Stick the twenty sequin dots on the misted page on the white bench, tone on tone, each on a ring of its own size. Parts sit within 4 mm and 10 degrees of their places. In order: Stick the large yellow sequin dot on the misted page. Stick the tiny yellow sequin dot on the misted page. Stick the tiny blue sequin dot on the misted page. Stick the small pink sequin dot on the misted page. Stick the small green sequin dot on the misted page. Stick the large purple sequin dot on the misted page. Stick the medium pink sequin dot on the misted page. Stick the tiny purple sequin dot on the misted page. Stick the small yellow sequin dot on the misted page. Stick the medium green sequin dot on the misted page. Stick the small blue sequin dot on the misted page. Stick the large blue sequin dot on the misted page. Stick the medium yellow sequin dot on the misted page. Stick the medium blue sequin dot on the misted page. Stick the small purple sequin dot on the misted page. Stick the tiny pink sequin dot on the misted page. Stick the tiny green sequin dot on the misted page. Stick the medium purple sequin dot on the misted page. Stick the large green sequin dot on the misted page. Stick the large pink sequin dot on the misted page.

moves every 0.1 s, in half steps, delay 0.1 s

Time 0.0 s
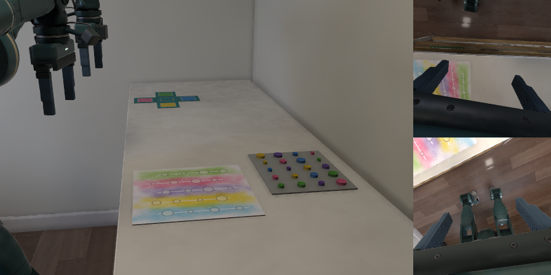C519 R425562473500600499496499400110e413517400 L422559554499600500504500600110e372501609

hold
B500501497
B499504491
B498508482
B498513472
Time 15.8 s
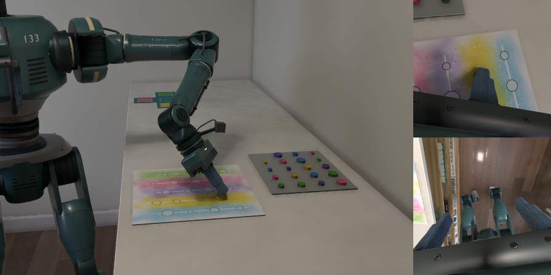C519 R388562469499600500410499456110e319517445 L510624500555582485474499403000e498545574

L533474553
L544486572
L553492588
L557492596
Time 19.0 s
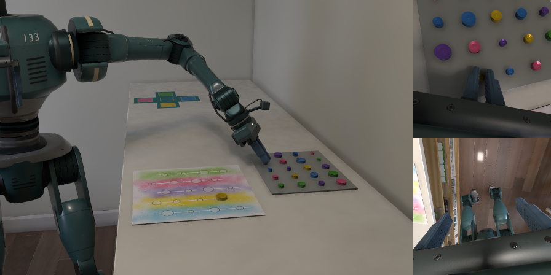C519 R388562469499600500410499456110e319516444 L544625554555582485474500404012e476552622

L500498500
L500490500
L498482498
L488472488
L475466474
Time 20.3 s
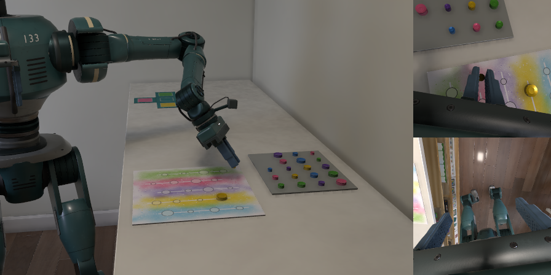C519 R388562469499600500410499456110e319517445 L517617527556582485474500404012e487549609

L421506414
L421506416
L428508423500498500500
L436510432
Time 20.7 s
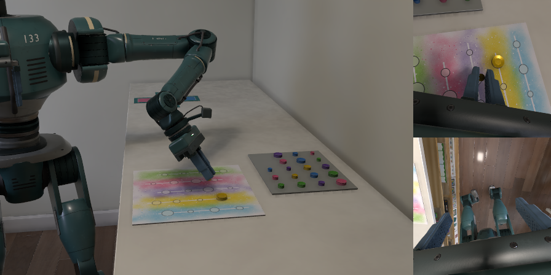C519 R388562469499600500410499456110e319517445 L500618509556582485474500404012e496545585

L453512449
L470510466
L486506486
L495502495
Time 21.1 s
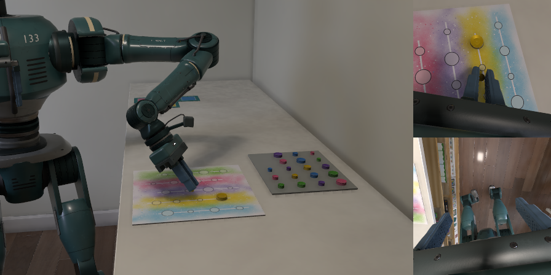C519 R388562469499600500410499455110e319517445 L491621500556582486475500403012e498545566

hold
hold
L520508497
L538516496e501498508
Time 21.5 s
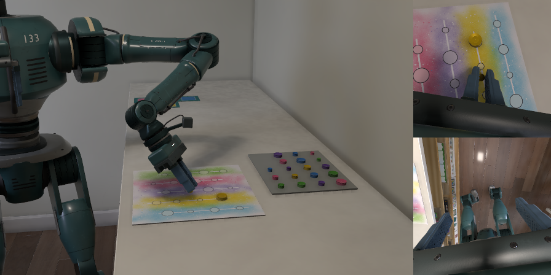C519 R388562469499600500410499455110e319517445 L491621499556582485474500403012e498546565

L534520496e501496504
L518518497
L506516497
L500514500500500500510
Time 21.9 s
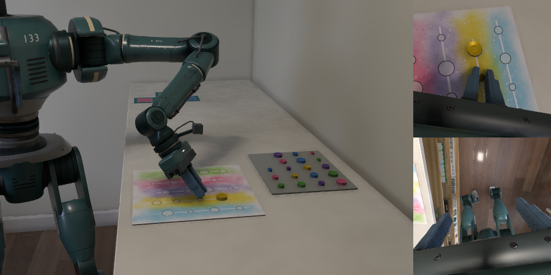C519 R388562469499600500410499456110e319517445 L497625499556582485474500403012e498546566

L500510500500500500508
hold
hold
L498498500
L498488500
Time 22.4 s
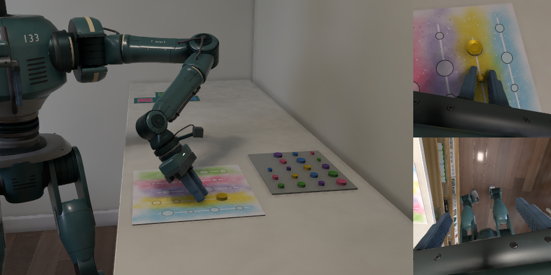C519 R388562469499600500410499456110e319517445 L497627498556582486475500403020e498546565

L500478500
L500482500
hold
hold
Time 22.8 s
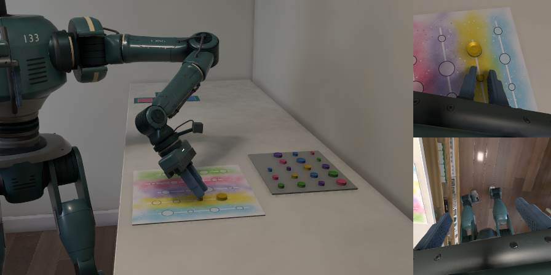C519 R388562469499600500410499456110e319517445 L497624499556582485474500403020e498545566

L500500500500500500480
hold
hold
hold
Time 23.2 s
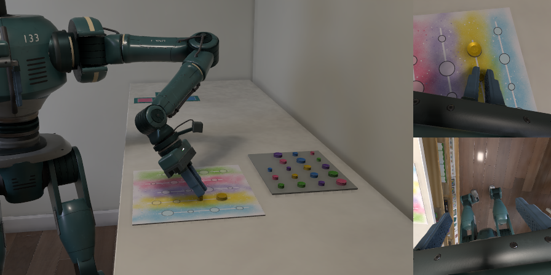C519 R388562469499600500410499456110e319517445 L497623499556582485474500403007e498545566

hold
L500504500
L500508500
L500510500
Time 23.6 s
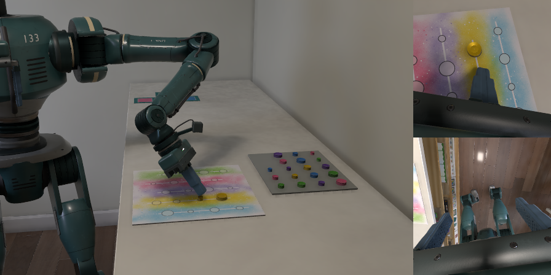C519 R388562469499600500410499456110e319517445 L497624499556582485474500403000e498546566

L500510500
L500510500
hold
L500498500
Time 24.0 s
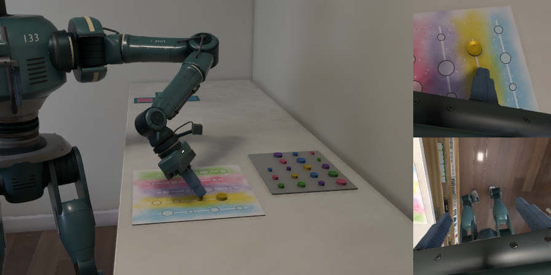C519 R388562469499600500410499455110e319517445 L497625499556582485475500403000e498546566

L502484502
L512472508
L522468521500500500526
L539476536
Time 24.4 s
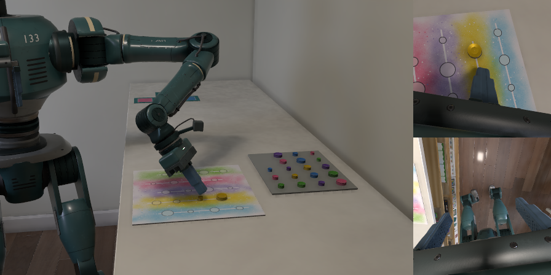C519 R388562469499600500410499456110e319517445 L498622499556582485474500403000e498545568

L553484548
L565490558
L571494563
L574496567
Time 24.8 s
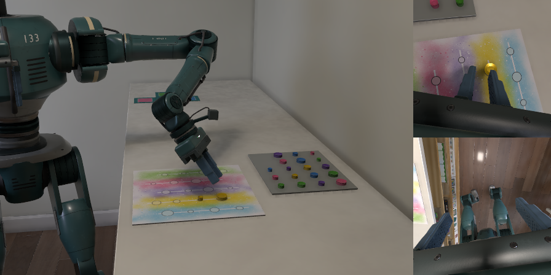C519 R388562469499600500410499456110e319517445 L508618508556582485474500403026e496545584

L574498567
L574500567
L574500567500500500500
L572502567e467514556
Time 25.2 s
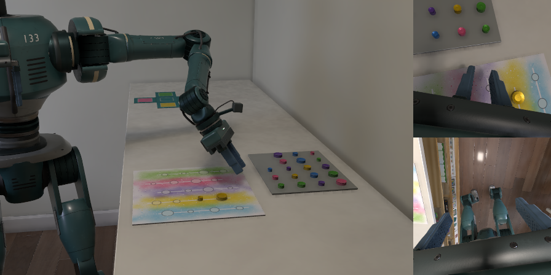C519 R388562469499600500410499456110e319517445 L524617522556582485474500403026e491547601

L572506567
L567508560
L560508553500500500500
L543508539
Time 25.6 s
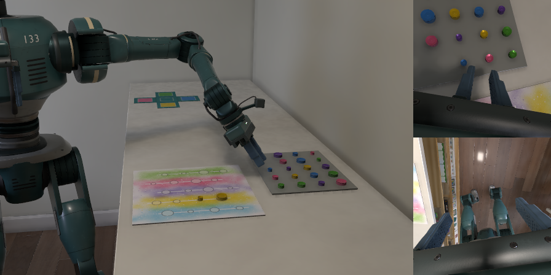C519 R388562469499600500410499455110e319517445 L539618535555582485474500403026e485549611

L529508526
L512506512
hold
L500500500
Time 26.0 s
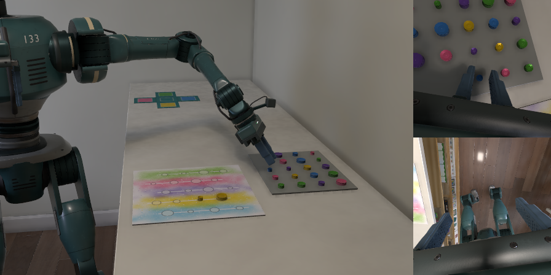C519 R388562469499600500410499456110e319517445 L546620541555582485474500403026e484549613

hold
L500502500
L500514500
L500524500
L500526500
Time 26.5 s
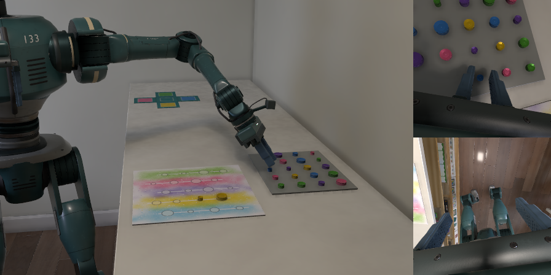C519 R388562469499600500410499456110e319517445 L546621541555582485474500403026e484549613

L500520498
hold
hold
hold
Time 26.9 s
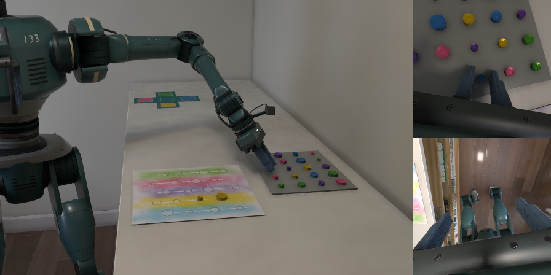C519 R388562469499600500410499456110e319517445 L546625541555582485474500403026e485549611

L500500502500500500494
hold
L500502500
hold
L500500500500500500488
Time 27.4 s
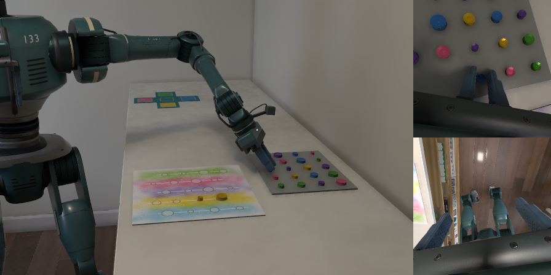C519 R388562469499600500410499456110e319517445 L546625541555582485474500403020e485549611

hold
hold
hold
L500496500
L500488500
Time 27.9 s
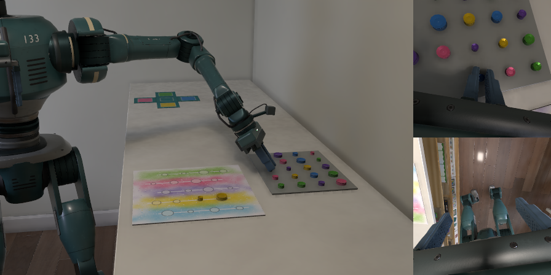C519 R388562469499600500410499456110e319517445 L546625541555582485474500403012e485549611

L493476495
L483468485
L468470469
L451480451
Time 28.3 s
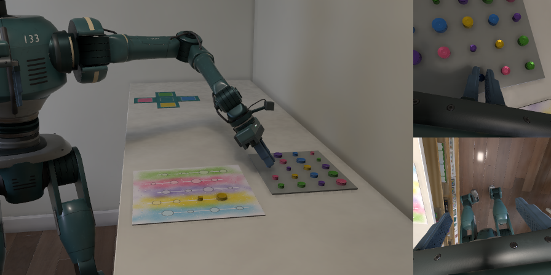C519 R388562469499600500410499456110e319517445 L545622541555582485474500403012e484549612

L437490438
L429494429
L425496425
L423498426
